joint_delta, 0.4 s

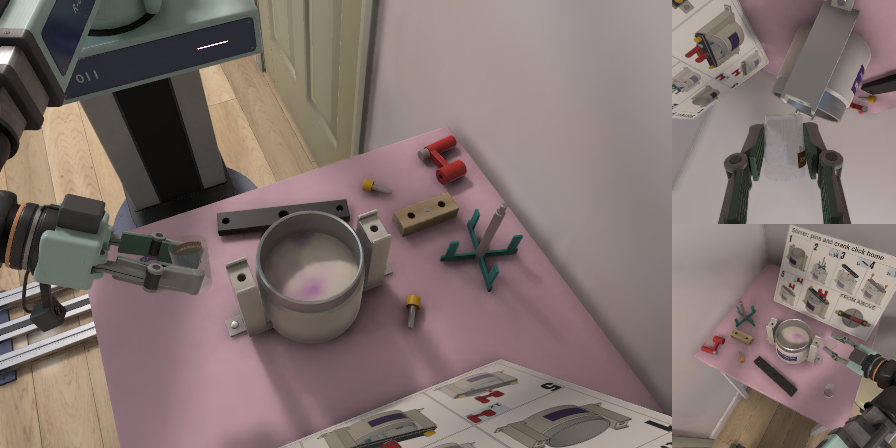R joints 24 90 25 21 65 -91 60, 594 -12 991, 35 84 -42, -88 15 -45, 35. Torso joints 594. Camera 892 12 1479, -49 24 -84, 41 91 3

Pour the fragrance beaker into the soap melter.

R586432502502493494599496
